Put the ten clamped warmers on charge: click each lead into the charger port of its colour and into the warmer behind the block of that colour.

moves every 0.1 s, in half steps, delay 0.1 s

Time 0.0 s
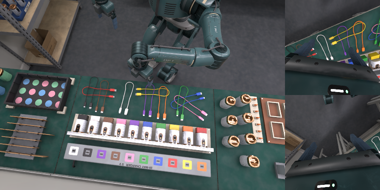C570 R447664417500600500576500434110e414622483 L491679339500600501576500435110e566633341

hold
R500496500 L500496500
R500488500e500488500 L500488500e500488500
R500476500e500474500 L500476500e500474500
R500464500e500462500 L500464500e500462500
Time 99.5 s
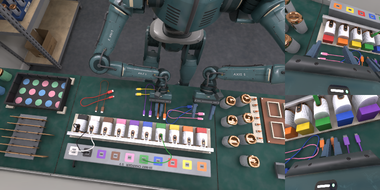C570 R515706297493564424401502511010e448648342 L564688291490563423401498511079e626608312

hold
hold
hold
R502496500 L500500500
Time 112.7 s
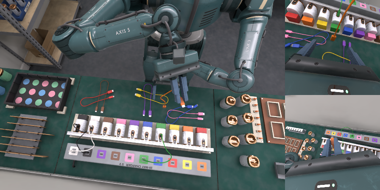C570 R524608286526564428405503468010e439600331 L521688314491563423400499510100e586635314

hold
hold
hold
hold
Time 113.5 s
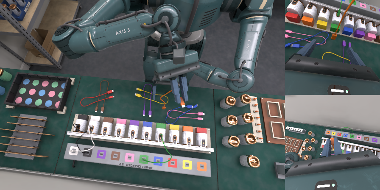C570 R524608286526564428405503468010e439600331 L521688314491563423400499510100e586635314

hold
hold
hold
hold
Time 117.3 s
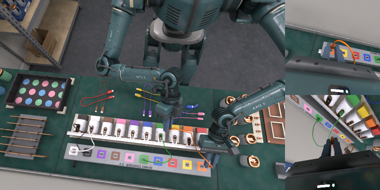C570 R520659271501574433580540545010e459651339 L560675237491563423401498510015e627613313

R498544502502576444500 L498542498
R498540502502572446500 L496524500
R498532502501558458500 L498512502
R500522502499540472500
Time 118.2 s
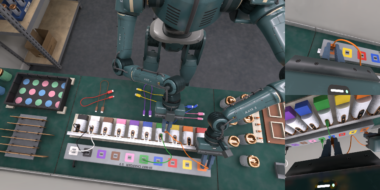C570 R519669272495577436599498489010e471663347 L560682236491563423401498510015e625617312

hold
L498504500
L496508500
L496508500
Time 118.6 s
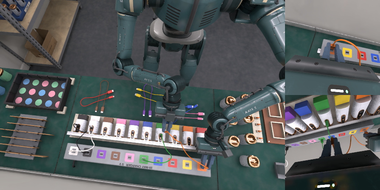C570 R519669272495577436599498489010e471663347 L559682236491563423401498510015e624617312

L498508500
L500510500
L500514500
L500518500
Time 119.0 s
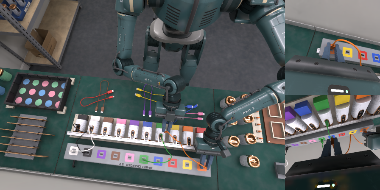C570 R519669272495577436599498489010e471663347 L559684236491563423401498510015e624618312

L500522500
L500530500
L500534500
L500528500
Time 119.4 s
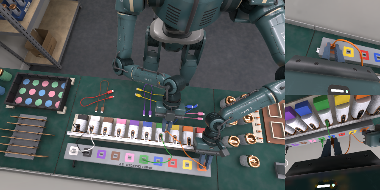C570 R519669272495576436599498489010e471663347 L559686236491562422401498510015e623620313

R498502498 L500526500
L500514500506502499500
L500504500
L500502500
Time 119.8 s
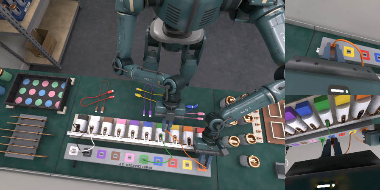C570 R519669272495576436599498489010e470663348 L559686236491562422401499511015e623620313

L500500500
hold
hold
L500500500500500500519
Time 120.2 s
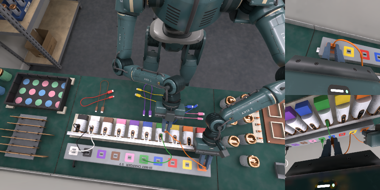C570 R519669272495577436599498489010e470663347 L559686236491563423401499511015e623619312

hold
hold
hold
L500498502
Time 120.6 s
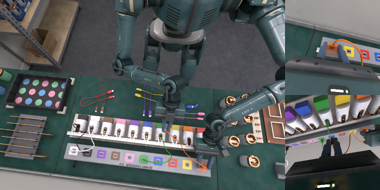C570 R519669272495577436599498489010e470663347 L559686236491563423401498511034e623619313

L502488514
L503474529
L506452549
R502500500 L508436569
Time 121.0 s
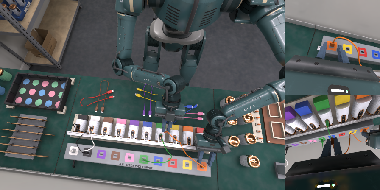C570 R519669272495577436599498489010e470663347 L560681242491563423401499511034e628616314

R507498505 L510434588
R517494512 L513442600e548468522
R537488526 L524456609500502500500e551472528
R561486533 L539472613500506500500e564482542
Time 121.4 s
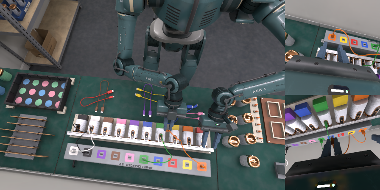C570 R523668274495577436599498489010e473663347 L563668263490563423401499512034e639610319

R586488522 L565486598498512500500e589494569
R597494501 L586498578494518501500e605498599
R595502479 L596518561492520503500
R583516465498500500500 L597538547492522503500
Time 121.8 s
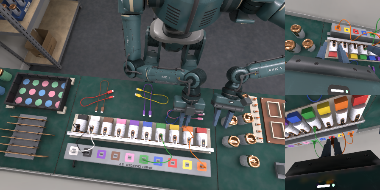C570 R542667275494577436599498489010e488661343 L580667280481559422403498523034e660609338

R559540460e540484488 L595560531492522503500
R534564464 L590576518492520503500
R513570473 L569568512496516502500
R504562486 L547548509498512500500
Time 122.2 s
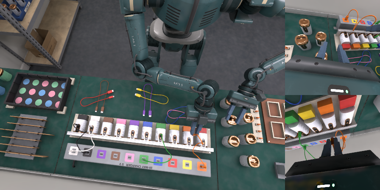C570 R551678268494576436599498489010e495659342 L598681285468555422407499537034e670610359

R498542496 L524522505498506500500
R498526500
R498512500
R498506500
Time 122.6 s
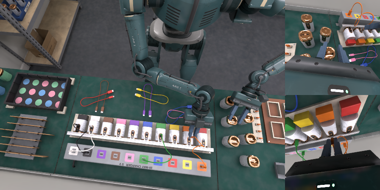C570 R551684267495576436599498489010e494661344 L601683285466554423408499539034e671610361

hold
hold
hold
R496510500
R494520499
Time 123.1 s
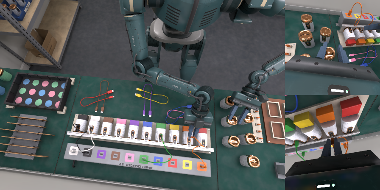C570 R551685267495576436599498489010e494661344 L601683285466554423408499539034e671610361

R496520500
R498514498
R500512500
R500512500
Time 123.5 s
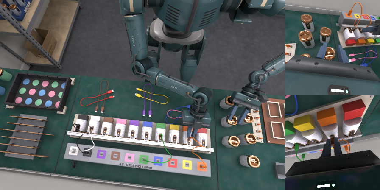C570 R550688267495576435599498489010e494662345 L601683285466554423408499539034e671610361

R500518500
R500526500
R498532500
R498536500
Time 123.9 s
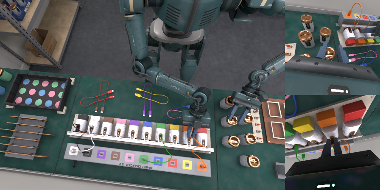C570 R550689267494575434599497489010e493663346 L601683286466554423408499539034e671610361

R498538500
R498532500
R498516500
R498506500
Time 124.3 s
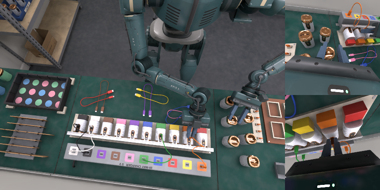C570 R550690267494575434599498489010e493663346 L601683286467554423408499539034e671610361

R498502500
hold
L500500500
hold
R500502502502500500519
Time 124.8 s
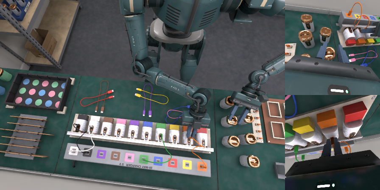C570 R550690267495576435599498489010e494663346 L601683285466554423408499539034e671610361

hold
hold
hold
Re493494493
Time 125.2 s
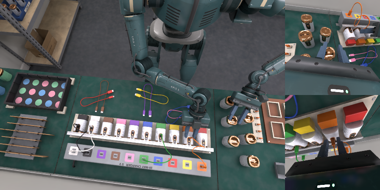C570 R550690267494577436599498489029e494663346 L601683285466554423408499539034e671610361

R500500498e479480475
R498500498498500500500e465466458
R498500498e464456449
Re468450450
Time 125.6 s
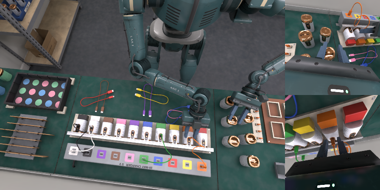C570 R550690267495576435599498489029e488656338 L601683285466554423408499539034e671610361

Re473444453
R498500498e479440455
Re485436458
Re490434461
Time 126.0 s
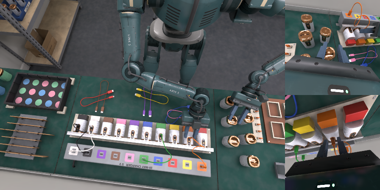C570 R550690267495576435599498489029e483644329 L601683285466554423408499539034e671610361

R500498500e496432463
R500498498500500500500e502430466
Re507428471
R499490506e506440479
